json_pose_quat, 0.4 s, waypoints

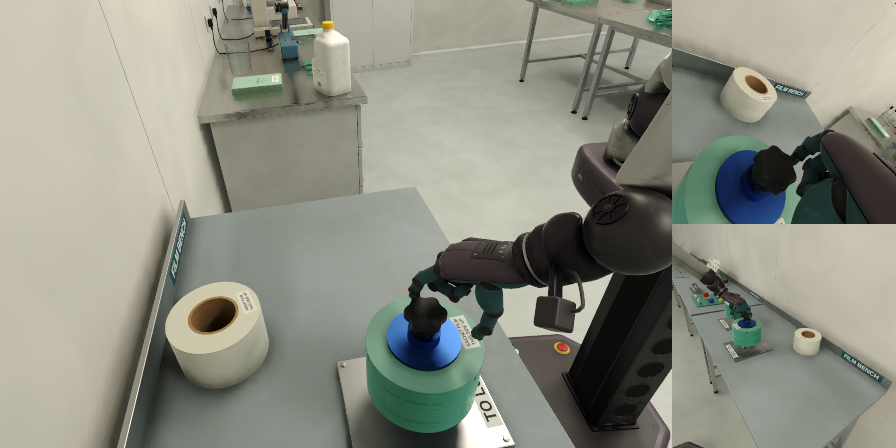R 504 311 209, 13 -11 -99, 78 -60 17, 49, tips 15 6 124, 12 98 123, 6 43 74, -10 40 66, -21 39 59. Base. Camera 637 676 637, 1 -80 -59, -100 3 -6
{"arm": {"position": [0.504, 0.311, 0.209], "rotation": [0.078, 0.893, 0.443, 0.037], "gripper": 0.049, "thumb": [0.015, 0.006, 0.124], "index": [0.012, 0.098, 0.123], "middle": [0.006, 0.043, 0.074], "ring": [-0.010, 0.040, 0.066], "little": [-0.021, 0.039, 0.059]}, "base": [0.000, 0.000, 0.000]}

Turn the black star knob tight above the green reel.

{"arm": {"position": [0.480, 0.337, 0.210], "rotation": [0.076, 0.880, 0.468, 0.041], "gripper": 0.034, "index": [0.015, 0.082, 0.125], "middle": [0.007, 0.043, 0.074], "little": [-0.022, 0.040, 0.059]}, "base": [0.000, 0.000, -0.001]}
